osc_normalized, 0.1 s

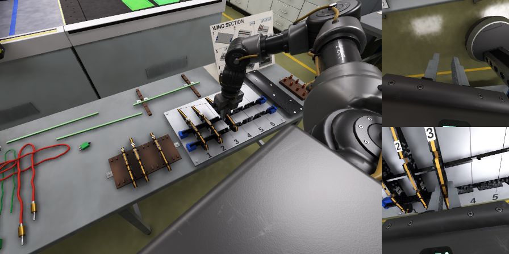R 428 -499 922, 0 0 -100, -19 -98 0, 12. L 367 447 973, 0 0 -100, -53 -85 0, 26. Base. Camera 108 -48 1524, 48 -39 -79, -63 -78 0

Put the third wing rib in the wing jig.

[-0.003, 0.001, -0.033, 0.000, 0.000, 0.000, 1.00, 0.000, 0.000, 0.000, 0.000, 0.000, 0.000, 0.52, 0.000, 0.000, 0.000]
